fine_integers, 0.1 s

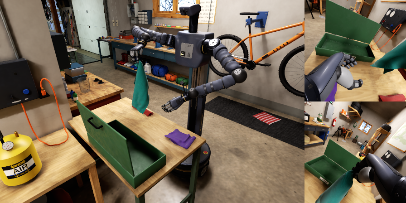R 561 -104 564, 30 23 -93, 93 16 34, 0, tips 13 42 124, 22 48 125, 2 49 126, -13 47 122, -27 49 110. L 491 121 264, 9 -83 -56, -98 -17 10, 52, tips 15 -13 124, 21 -81 125, 4 -81 125, -12 -81 122, -27 -83 110. Base. Camera 1371 953 926, -59 -66 -46, -74 68 -2
56050,-10353,56422,18923,23297,5775,0,1320,4186,12437,2223,4815,12500,177,4860,12595,-1285,4702,12196,-2745,4870,10966,49115,12082,26352,18027,-14289,8628,5239,1487,-1319,12443,2111,-8054,12542,381,-8062,12546,-1232,-8078,12152,-2736,-8322,10966,0,0,0

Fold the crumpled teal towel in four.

56045,-10354,56435,18915,23302,5779,0,1912,7324,10863,1844,3066,11669,469,3813,12017,-1285,4695,12196,-2741,4865,10965,49119,12059,26352,18028,-14289,8628,5205,1481,-1346,12441,2114,-8037,12541,380,-8048,12544,-1233,-8116,12150,-2741,-8325,10965,2,0,-1
